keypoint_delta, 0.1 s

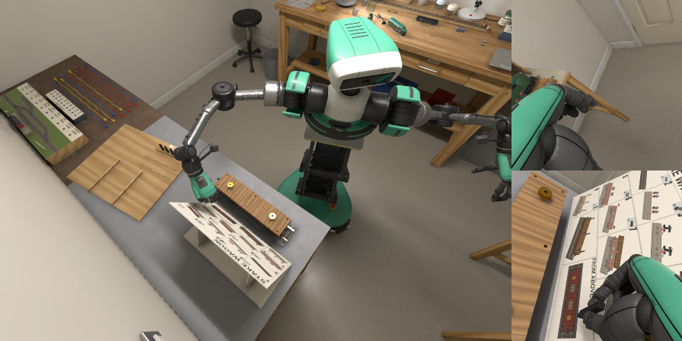R -217 851 431, 0 100 1, 53 1 -85, 0, tips 16 37 124, 17 56 126, 6 45 63, -10 43 56, -22 41 51. L 788 798 432, 0 100 1, -14 -1 99, 96, tips 15 12 123, 21 -106 124, 4 -106 125, -13 -107 122, -28 -104 102. Base. Camera 1826, -5 84 55, 100 5 0

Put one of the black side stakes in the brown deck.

R500500502499499498499499498t502512496i501488496m500500500r500500500l500500500 L500499501499501501499500501 B482534566
